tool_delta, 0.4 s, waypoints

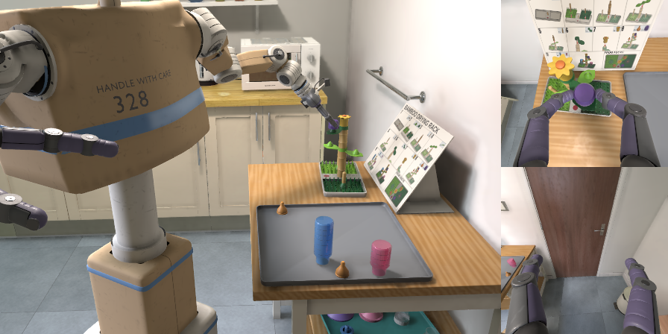R -161 154 359, 95 29 -8, -8 -1 -100, 126, tips 0 -74 146, 0 74 147. L 280 462 1523, 66 75 4, 5 0 -100, 29, tips 0 23 146, 0 -23 146. Base. Camera 713, -1 38 92, 100 2 0

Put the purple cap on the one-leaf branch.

R500500500 L492500508500500500485t500492498i500513496 B500500500
